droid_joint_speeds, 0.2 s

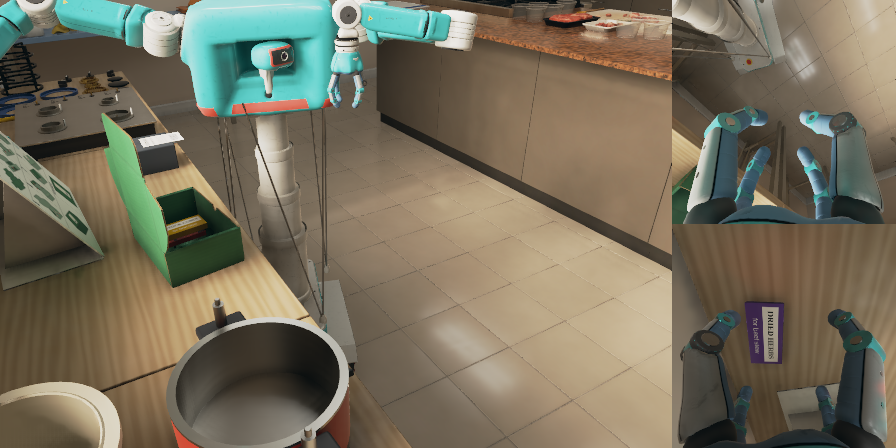R joints 63 115 -110 77 128 -55 -101, 194 -757 78, 0 1 -100, 51 86 1, 118, tips 0 -65 123, 66 0 123, 0 66 123, -66 0 123. L joints 71 61 -49 140 99 -100 33, 293 199 198, 2 -2 -100, -49 87 -3, 50, tips 0 32 123, 32 0 123, 0 -32 123, -32 0 123. Torso joints 482. Base. Camera 1631 -9 607, -86 11 -50, 14 99 -4

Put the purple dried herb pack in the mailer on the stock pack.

[-0.08, -0.16, -0.12, -0.15, 0.20, 0.14, -0.14, 0.06, 0.000, 0.000, 0.000, 0.000, 0.000, 0.000, 0.000, 0.000, 0.000, 0.000, 0.000, 0.000, 0.00, 0.00, 0.00, 0.00, 0.00, 0.00, 0.00, 0.60, 0.000, 0.000, 0.000, 0.000, 0.000, 0.000, 0.000, 0.000, 0.000, 0.000, 0.000, 0.000, 0.000, 0.000, 0.000, 0.00]
